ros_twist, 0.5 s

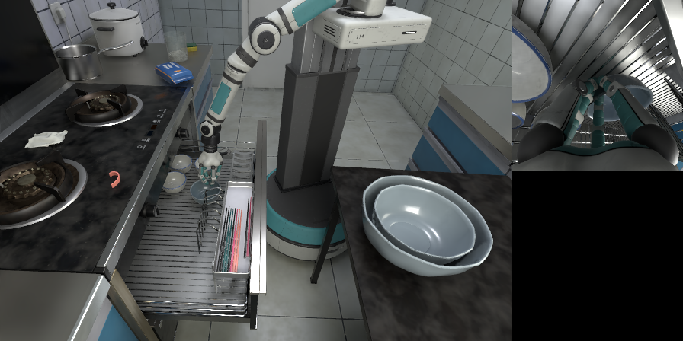R 5 -538 49, 20 -12 -97, 83 -50 24, 15, tips 0 -8 149, 11 -2 151, 11 16 147, -9 16 147, -10 -2 152. Camera 930 -634 906, -71 24 -66, 30 95 2

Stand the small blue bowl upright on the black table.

twist: {linear: {x: 0.009, y: -0.005, z: 0.015}, angular: {x: -0.01, y: -0.02, z: 0.00}}
gripper: {position: 0.000}
thumb: {thumb_x: 0.000, thumb_y: 0.005, thumb_z: -0.004}
index: {index_x: 0.000, index_y: -0.001, index_z: -0.010}
middle: {middle_x: -0.006, middle_y: -0.007, middle_z: -0.006}
ring: {ring_x: 0.004, ring_y: -0.007, ring_z: -0.004}
little: {little_x: 0.008, little_y: 0.005, little_z: -0.004}
